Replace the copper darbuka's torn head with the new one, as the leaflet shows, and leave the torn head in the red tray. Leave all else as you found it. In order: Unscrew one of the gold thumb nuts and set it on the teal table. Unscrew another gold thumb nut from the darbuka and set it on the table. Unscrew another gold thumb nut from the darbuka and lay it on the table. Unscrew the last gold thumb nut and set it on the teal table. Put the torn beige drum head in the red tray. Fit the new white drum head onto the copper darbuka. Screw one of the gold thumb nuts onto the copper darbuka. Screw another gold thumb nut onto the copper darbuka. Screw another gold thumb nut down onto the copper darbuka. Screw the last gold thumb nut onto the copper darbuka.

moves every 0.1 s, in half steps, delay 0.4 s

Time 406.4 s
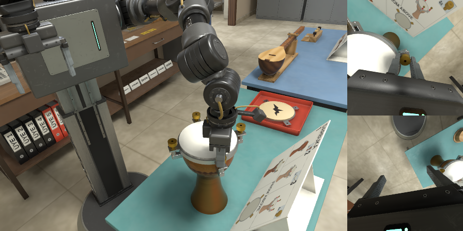C535 R417561384500600500580500560110e361484354 L520620366500600500476500403027e508532426

L500500503500574500500e500500500
L500500503500552500500
L501500502500542500500e499504498
L501500502500540500500
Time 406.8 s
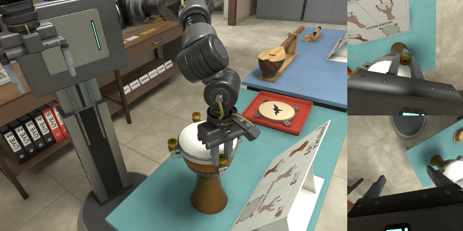C535 R418561384500600500580500560110e362484354 L520620366500600500410500456027e508532426

L501500502500538500500
L501500502500532500500e500498500
L500500500500498500500
hold
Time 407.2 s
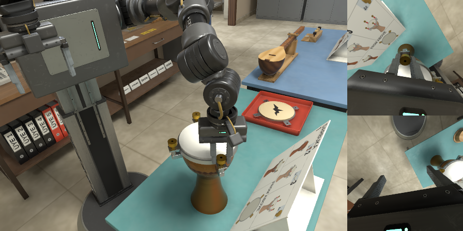C535 R418561384500600500580500560110e362484354 L520620366500600500401500510027e507531426

hold
hold
hold
L501500502500514500500
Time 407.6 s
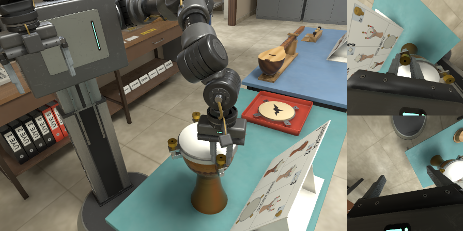C535 R417561384500600500580500560110e362484354 L520620366500600500404500527027e507532426

L501500502500526500500
L501500502500534500500
L500500500500534500500e500502500
L500500500500524500500
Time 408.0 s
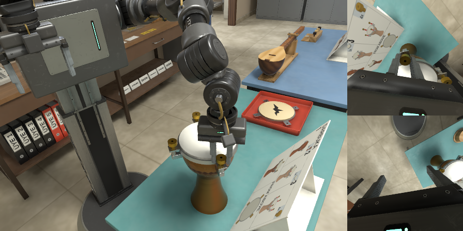C535 R417561384500600500580500560110e362484354 L520620366500600500403500523027e507532426

hold
hold
hold
L501500502500502500517
